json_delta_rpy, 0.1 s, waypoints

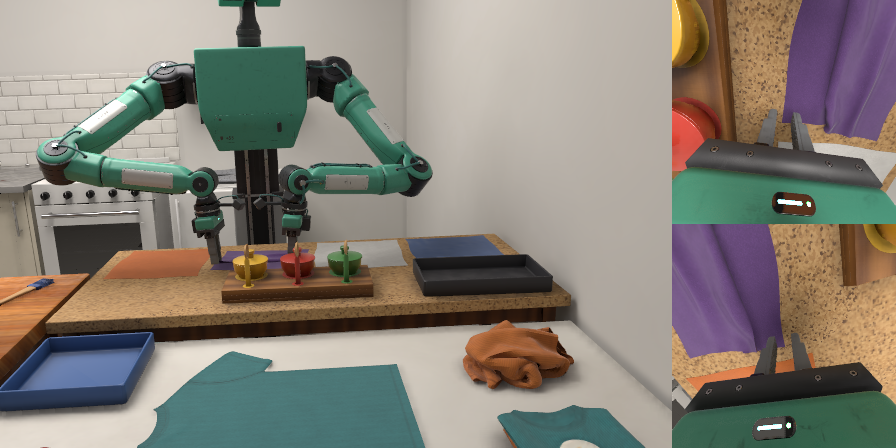R 387 -129 36, 2 8 -100, 98 -20 1, 22. L 428 72 37, -1 -9 -100, -98 19 -1, 22. Base. Camera 1919 -21 503, -96 14 -25, 15 99 -3

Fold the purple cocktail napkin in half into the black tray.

{"right": {"position": {"x": -1.4, "y": 4.3, "z": -16.0}, "rotation": {"roll": -0.2, "pitch": 1.7, "yaw": 0.5}}, "left": {"position": {"x": -0.6, "y": -4.0, "z": -16.0}, "rotation": {"roll": 0.3, "pitch": 1.5, "yaw": 0.5}}, "base": {"forward": -0.1, "left": 0.0, "turn_left": 0.0}}
